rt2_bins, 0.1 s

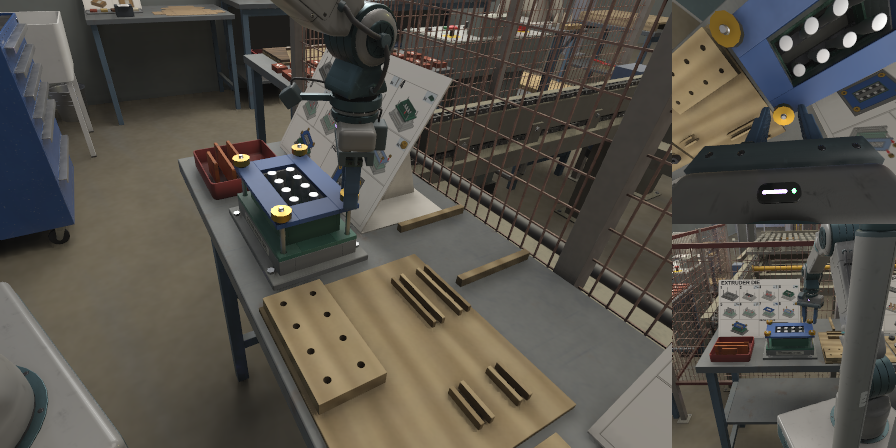R 567 -86 117, 0 1 -100, 73 68 0, 39. Base. Camera 143 -404 427, 64 51 -57, 64 -76 3

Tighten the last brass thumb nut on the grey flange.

0 127 129 128 128 129 173 165 128 128 128
